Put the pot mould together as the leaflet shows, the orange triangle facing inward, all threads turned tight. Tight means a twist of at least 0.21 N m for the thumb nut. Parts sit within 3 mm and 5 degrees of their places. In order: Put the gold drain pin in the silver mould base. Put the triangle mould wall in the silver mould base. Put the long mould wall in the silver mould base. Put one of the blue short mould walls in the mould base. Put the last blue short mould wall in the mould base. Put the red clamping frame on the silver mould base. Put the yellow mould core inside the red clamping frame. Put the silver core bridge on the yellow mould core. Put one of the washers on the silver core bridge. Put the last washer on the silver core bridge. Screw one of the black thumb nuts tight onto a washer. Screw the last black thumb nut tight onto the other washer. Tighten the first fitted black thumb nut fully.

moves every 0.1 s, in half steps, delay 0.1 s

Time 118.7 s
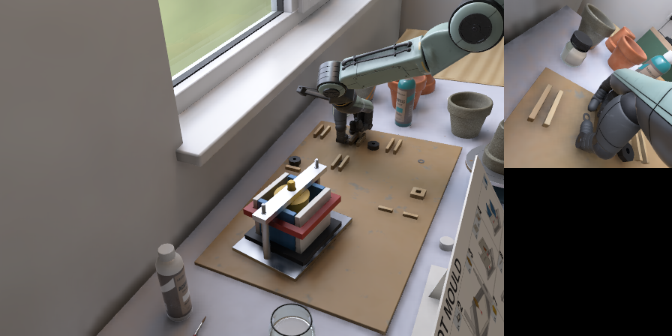C533 R552680556500600501563499577009t522538629i523578631m508553590r487548580e600582491

Ri501495500
Rt500501500i500495500
Rt500502500i500495500
Rt500502500i500495500
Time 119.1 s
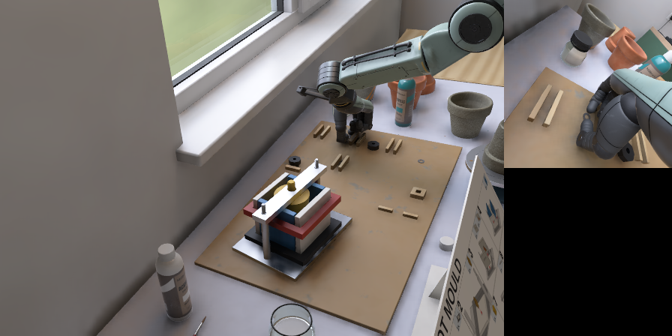C533 R552681556500600501563499577005t522539629i524573630m508553590r487548580e600582491

Rt500503500i501495500
Rt500504500i501495501
Rt500500499i500499500
Rt500502498i500498498m500500498r500500498
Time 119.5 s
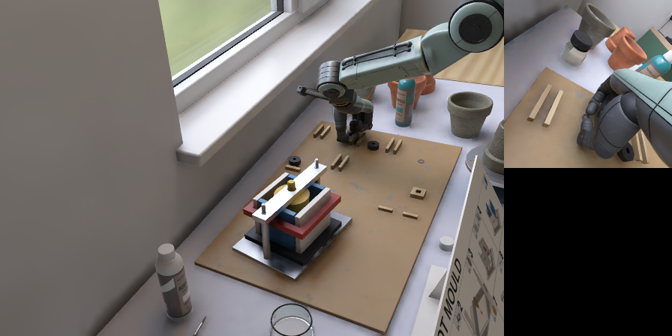C533 R552680556500600501563499577001t523541629i525569631m508553590r487548580e600582491

Rt500503497i500497497m500499496r500500496
R500502500t500504498i500496498
R500494500m500500496r500500496
R500486500m500500496r500500497
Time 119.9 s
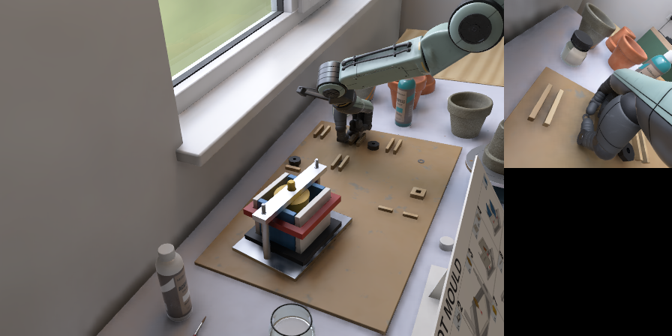C533 R552681555500600500563499577001t522541628i524569630m508552586r487548576e601582490

R500476500i500497499m500500496r500500497
R498466496500498500500t500503499i500498499m500500496r500501497
R495454489499494498500m500501498r500501498
R491442482499490498500m500501500r500501500
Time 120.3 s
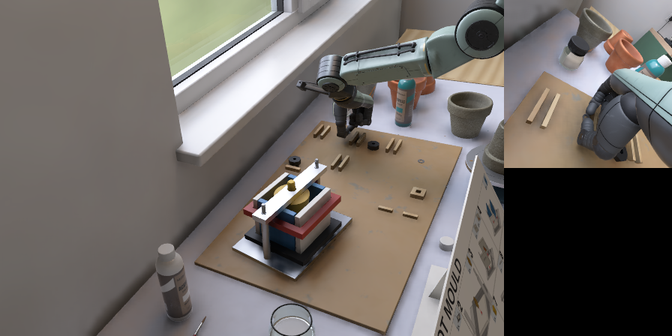C533 R551676555500600500563500578001t522541628i524569631m508552581r487549572e604585488

R487436473500484500500i501497499
R480438456500474500500
R472438442500466500500t501504499i501496498m500500499r500500499
R462442429500460500500m500500498r500501498
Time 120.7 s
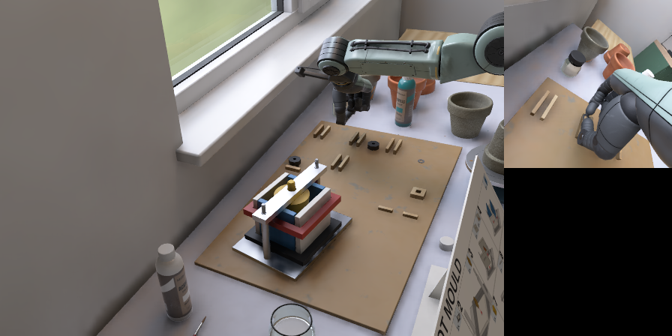C533 R548662549500600500552500585001t522541629i525569631m508553581r487550572e611592481

R457448416499452498500m500500497
R454458409499448498500i500496498r500501498
R452464405498446501500
R449470404498444501500
